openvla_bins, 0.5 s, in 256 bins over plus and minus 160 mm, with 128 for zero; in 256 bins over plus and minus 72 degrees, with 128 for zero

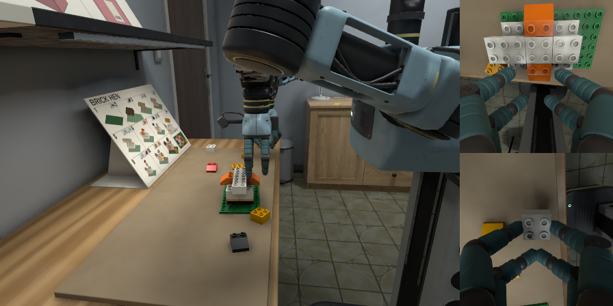R 123 -24 988, 4 95 32, 95 7 -31, 24, tips 19 -20 130, 19 21 131, -19 5 125, -19 -5 125. L 66 35 680, 4 96 26, 11 -27 96, 45, tips 18 29 130, 19 -32 131, -19 -18 128, -19 18 128. Base. Camera 1157, -4 -95 -32

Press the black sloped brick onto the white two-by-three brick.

98 122 36 127 120 123 20 128 133 124 128 125 119 128 125 124 128 131 125 105 151 50 135 201 151 105 128 126 128 128 132 128 128 126 129 128 131 129 128 128 128
